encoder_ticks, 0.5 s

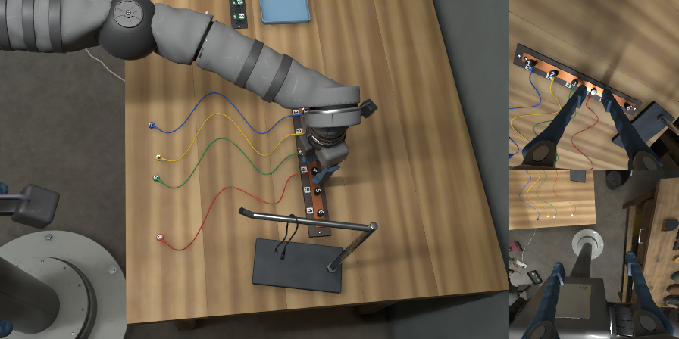R joints 127 31 -76 108 -100 138 -156, 327 -94 496, 0 0 -100, 21 -98 0, 124. L joints 84 11 -105 31 -106 87 -162, 736 205 48, 7 0 -100, 40 -91 3, 32. Camera 549 -206 1022, 6 38 -92, 100 2 7
3495,2400,1189,3279,914,3623,271,124,3000,2174,859,2397,840,3036,204,32

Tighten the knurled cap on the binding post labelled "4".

3495,2400,1189,3279,914,3623,270,124,3123,2314,845,2717,816,3093,351,32
